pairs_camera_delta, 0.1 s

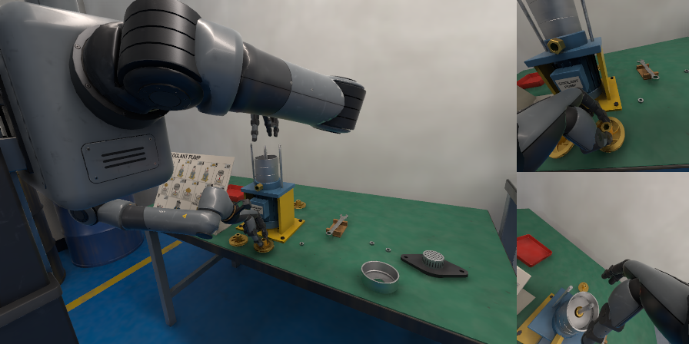R 20 -128 839, 9 96 26, 57 -26 78, 96, tips 17 -12 122, 29 105 124, 6 105 125, -13 40 66. L 11 216 773, 46 88 13, -30 29 -91, 5, tips 16 -30 123, 25 -60 125, 6 -45 63, -14 -43 56. Base. Camera 456, -8 -96 -27

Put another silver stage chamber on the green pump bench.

R: position x=+1 y=+6 z=+2 thumb thumb_x=+0 thumb_y=+0 thumb_z=+0 index index_x=+0 index_y=+0 index_z=+0 middle middle_x=+0 middle_y=+0 middle_z=+0 ring ring_x=+0 ring_y=+0 ring_z=+0 | L: position x=+0 y=+1 z=+1 grip=-5 thumb thumb_x=+3 thumb_y=-14 thumb_z=-4 index index_x=-1 index_y=+14 index_z=-5 middle middle_x=+0 middle_y=+0 middle_z=+0 ring ring_x=+0 ring_y=+0 ring_z=+0 | base forward=+0 left=+0 turn_left=+0.0
